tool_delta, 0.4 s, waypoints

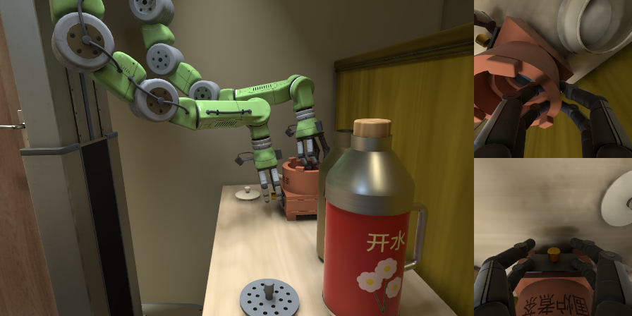R 95 324 837, 17 99 0, -1 0 100, 54, tips 19 -35 147, 18 35 147, -18 38 147, -18 -41 147. L 248 250 881, 19 96 -21, 75 -1 66, 8, tips 19 14 145, 18 -11 146, -18 -10 146, -18 15 146. Base. Camera 389, -1 24 97, 100 4 0

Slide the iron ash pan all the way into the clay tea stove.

R483501501500499500499t500500500i500500500m500499500r500502500 L506495508501501500492t500469482i500541471m501539472r500456470 B500500500
